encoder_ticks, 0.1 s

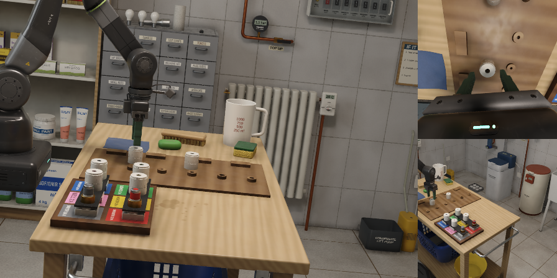R joints -14 29 110 0 41 7, 429 24 931, 0 0 -100, 13 -99 0, 58. Torso joints 476. Base. Camera 502 -1957 1447, 7 97 -24, 99 -4 10
1890,2373,3300,2047,2518,2122,58,476,0,0,2048

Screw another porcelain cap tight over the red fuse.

1890,2378,3300,2047,2512,2123,58,475,0,0,2048
